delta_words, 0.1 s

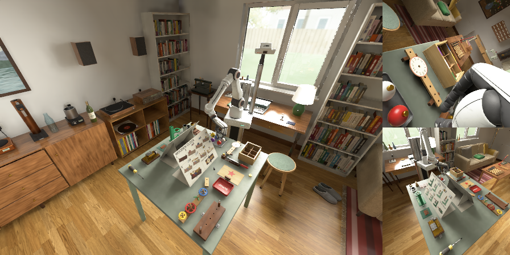R 266 931 1219, -10 94 -34, 91 -6 -42, 3, tips 22 49 176, 23 84 178, 9 62 105, -14 57 94, -30 55 85. Base. Camera 1064, -1 56 83, 100 1 0

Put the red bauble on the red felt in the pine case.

R left 7 down 7 away 27 tipnear 1 ccw 8 tipleft 1 open 1t500500500i500501500m500500500r500500500l500500500 B500500500
